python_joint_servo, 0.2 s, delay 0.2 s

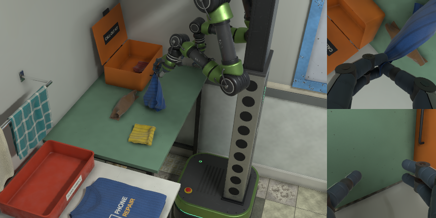R joints 11 -31 121 -2 -102 -11, 302 -255 132, 47 0 -88, 88 1 47, 60, tips 0 -39 145, 12 38 147, -12 38 147. L joints -27 -31 138 -20 -96 -27, 362 123 267, 65 -32 -69, -29 74 -61, 0, tips 0 4 142, 12 0 145, -12 -4 144. Torso joints 799. Base. Camera -290 1824 1401, 27 -75 -60, -94 -34 1
right.servo_j([0.185, -0.537, 2.110, -0.043, -1.780, -0.193])
right.gripper.move(0.060)
right.move_thumb(0.000, -0.039, 0.145)
right.move_index(0.012, 0.038, 0.147)
right.move_middle(-0.012, 0.038, 0.147)
left.servo_j([-0.465, -0.549, 2.413, -0.354, -1.669, -0.477])
left.gripper.move(0.000)
left.move_thumb(0.000, 0.004, 0.142)
left.move_index(0.012, 0.000, 0.145)
left.move_middle(-0.012, -0.004, 0.144)
torso.move(0.799)
base.move(0.000, 0.000, 0.000)

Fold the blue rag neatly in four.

right.gripper.move(0.059)
left.servo_j([-0.572, -0.473, 2.319, -0.441, -1.753, -0.525])
left.move_thumb(0.000, -0.008, 0.135)
left.move_index(0.012, 0.013, 0.138)
left.move_middle(-0.012, 0.004, 0.140)
